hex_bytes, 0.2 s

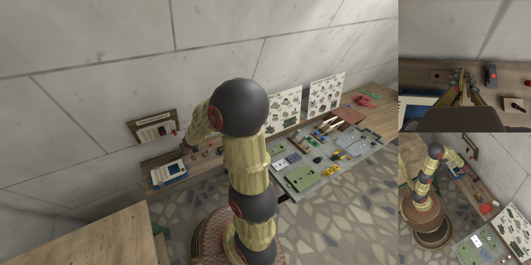R -96 765 494, -22 89 39, 87 0 49, 5. Camera 1718, 0 76 65, 100 0 0

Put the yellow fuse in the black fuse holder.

8187F97878007F4800FFF
